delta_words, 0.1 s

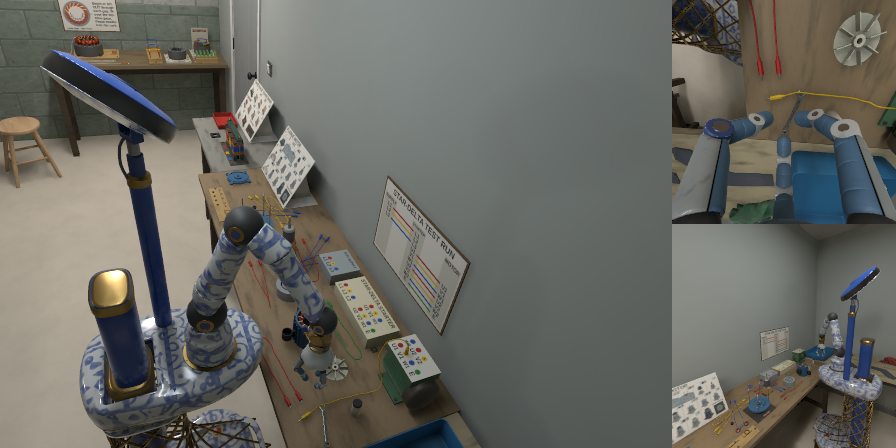R 65 1135 771, -2 100 -1, 100 2 -4, 29, tips 0 -23 146, 19 11 146, -20 11 147. Base. Camera 1302, 7 59 80, 99 -11 0

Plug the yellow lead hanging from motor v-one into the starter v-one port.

R left 3 down 22 near 10 cw 16 tipright 1 open 1t500500500i500500500m500500500
